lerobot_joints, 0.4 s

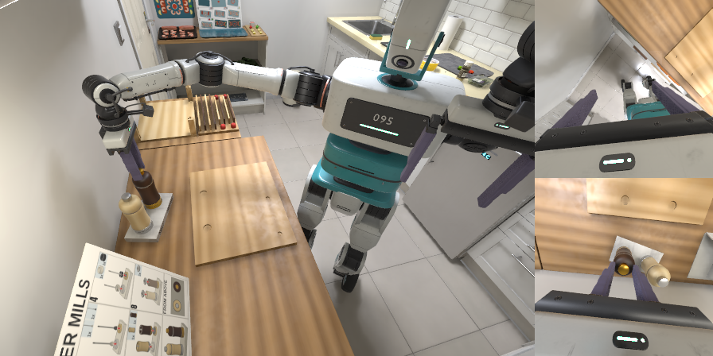R joints 113 67 -112 53 -82 94 -143, 464 -617 179, 0 0 -100, 79 61 0, 41. L joints 145 34 -105 102 137 -99 65, 345 140 382, 0 0 -100, 0 -100 0, 128. Torso joints 391. Base. Camera 790 -38 719, -64 -28 -71, -44 90 4
{"right_j1.pos": 112.7, "right_j2.pos": 66.8, "right_j3.pos": -112.3, "right_j4.pos": 52.9, "right_j5.pos": -82.3, "right_j6.pos": 94.2, "right_j7.pos": -143.1, "right_grip.pos": 32, "left_j1.pos": 144.9, "left_j2.pos": 34.5, "left_j3.pos": -105.2, "left_j4.pos": 101.8, "left_j5.pos": 136.8, "left_j6.pos": -98.7, "left_j7.pos": 64.8, "left_grip.pos": 100, "t1.pos": 391.3, "forward.pos": 0.0, "left.pos": 0.0, "turn_left.pos": 0.0}

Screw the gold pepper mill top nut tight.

{"right_j1.pos": 112.0, "right_j2.pos": 67.0, "right_j3.pos": -110.9, "right_j4.pos": 53.0, "right_j5.pos": -83.0, "right_j6.pos": 94.6, "right_j7.pos": -163.6, "right_grip.pos": 10, "left_j1.pos": 144.9, "left_j2.pos": 34.5, "left_j3.pos": -105.2, "left_j4.pos": 101.8, "left_j5.pos": 136.8, "left_j6.pos": -98.6, "left_j7.pos": 64.8, "left_grip.pos": 100, "t1.pos": 391.3, "forward.pos": 0.0, "left.pos": 0.1, "turn_left.pos": 0.0}
